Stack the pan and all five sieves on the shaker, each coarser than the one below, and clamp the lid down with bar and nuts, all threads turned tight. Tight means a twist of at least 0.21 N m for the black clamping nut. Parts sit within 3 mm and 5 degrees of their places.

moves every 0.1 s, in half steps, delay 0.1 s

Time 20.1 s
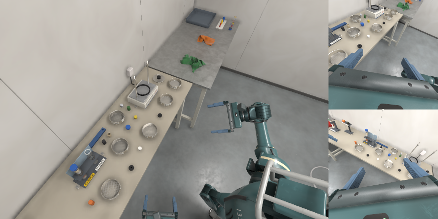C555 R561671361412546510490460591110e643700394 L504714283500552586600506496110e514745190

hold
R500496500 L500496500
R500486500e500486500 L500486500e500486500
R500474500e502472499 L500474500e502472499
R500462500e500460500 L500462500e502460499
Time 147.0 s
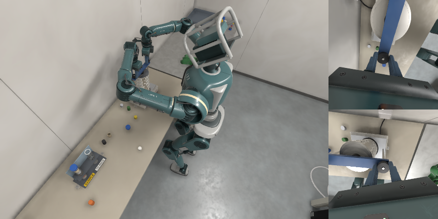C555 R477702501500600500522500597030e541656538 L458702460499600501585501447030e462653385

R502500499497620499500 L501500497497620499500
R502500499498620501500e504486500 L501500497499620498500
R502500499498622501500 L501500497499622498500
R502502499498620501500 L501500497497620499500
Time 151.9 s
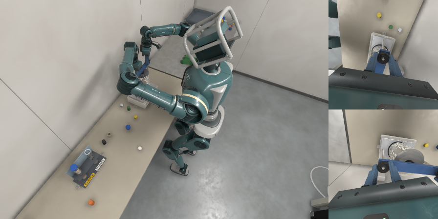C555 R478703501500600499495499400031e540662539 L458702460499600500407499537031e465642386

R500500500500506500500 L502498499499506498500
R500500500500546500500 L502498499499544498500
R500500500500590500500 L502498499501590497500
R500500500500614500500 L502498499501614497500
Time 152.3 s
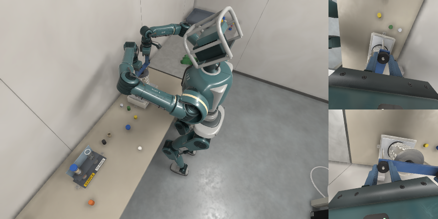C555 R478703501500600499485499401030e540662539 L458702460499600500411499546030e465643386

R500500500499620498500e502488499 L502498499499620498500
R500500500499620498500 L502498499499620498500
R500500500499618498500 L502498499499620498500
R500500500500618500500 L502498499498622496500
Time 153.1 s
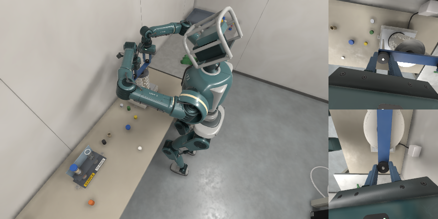C555 R477703500500600500405500530030e541659539 L458702460499600501560500580030e462651385

R502500499500620500500e504486500 L501498497499622498500
R502500499500620500500 L501498497499618498500
R502500499497620499500 L501498497499618498500
R502500499498620501500 L501498497499620498500
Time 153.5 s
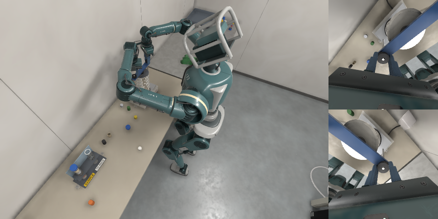C555 R477703500500600500463500593030e541657539 L458702460499600501600501505030e461654385

R502500499498620501500 L501498497499622498500
R502500499497618499500 L501498497499620498500
R502500499497620499500e504488500 L501498497499620498500
R502500499497620499500 L501498497499620498500
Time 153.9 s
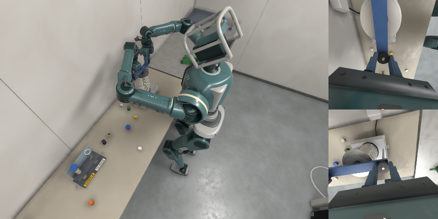C555 R477703501500600500548500588030e542656539 L458702460500600501567501426030e461657385

R502502499498618501500 L501498497497618499500
R502500499498596501500 L501498497497594499500e501500502
R502500499498572501500 L501498497499572498500
R502500499500560500500 L501498497499560498500
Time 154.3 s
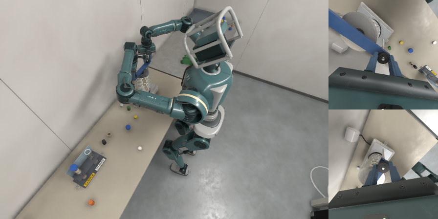C555 R477703501500600500596500527030e542653538 L458702460500600501493501400030e461658385

R502500499500554500500 L501498497500552500500
R502500499500536500500e502490499 L502498499500534500500
R500500500500518500500 L502498499498516501500
hold
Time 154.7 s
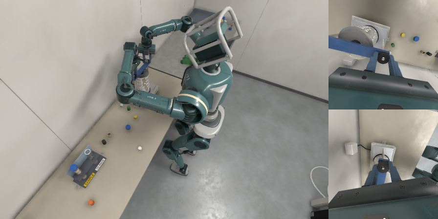C555 R477703500500600500600500493030e542652538 L458702460500600501460500408030e460659385

hold
R500500500500504500514 L501498497500504500514
hold
hold
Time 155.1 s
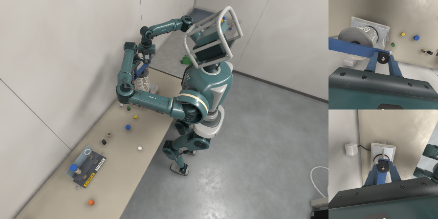C555 R477703500500600500600500491033e542652538 L458702460500600501458500409031e460659385

hold
R500492500 L499490503
R500472500 L499470503
R505454502 L501454497
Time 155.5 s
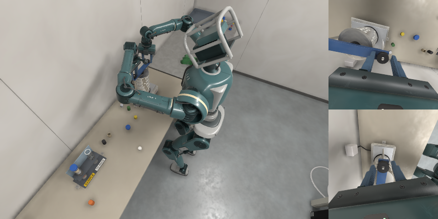C555 R477702500500600500599500489044e542651538 L458701460500600500457500410044e461658385

R513448502 L506448490
R525452505 L513454477
R541464505 L521464464
R557470508 L530470450e503466451
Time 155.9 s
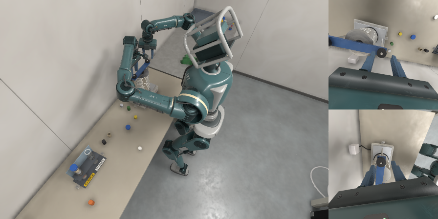C555 R479693501500600500599500489044e545647538 L459692458500600501457500410044e461654384

R571476510 L538474439e506462443
R569478511 L537478442
R554484507 L528484455
R532490505 L516490471
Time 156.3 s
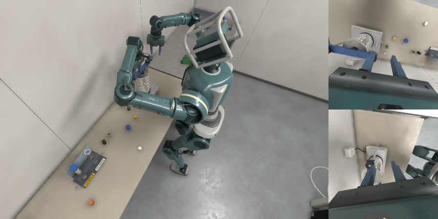C555 R494687503499600500599501489044e556646543 L467686446499600501457500410044e462648373

L507496487
R503500501
R500500500
hold
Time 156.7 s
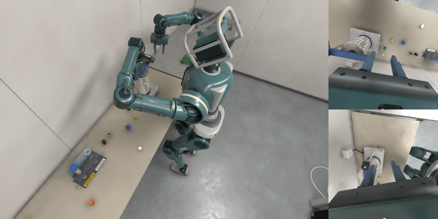C555 R498685503500600500599500490044e559646545 L469685442500600501457500410044e462648369

hold
hold
L500502500
hold
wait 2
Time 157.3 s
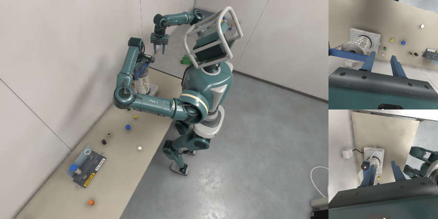C555 R498685503500600500599500489044e559646545 L469685442500600500457500410044e462648369

hold
hold
hold
hold
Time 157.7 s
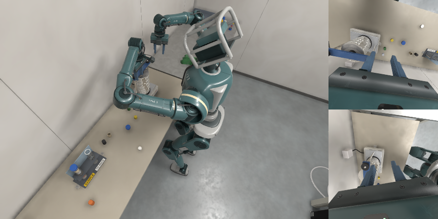C555 R498685503500600500599500489044e559646545 L469685442500600500457500410044e462648369

hold
hold
hold
hold
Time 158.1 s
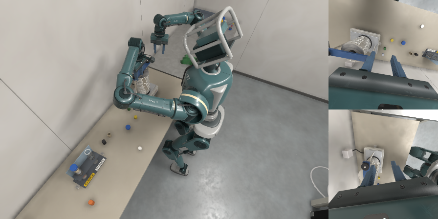C555 R498685503500600500599500490044e559646545 L469685442500600500457500410044e462648369

done
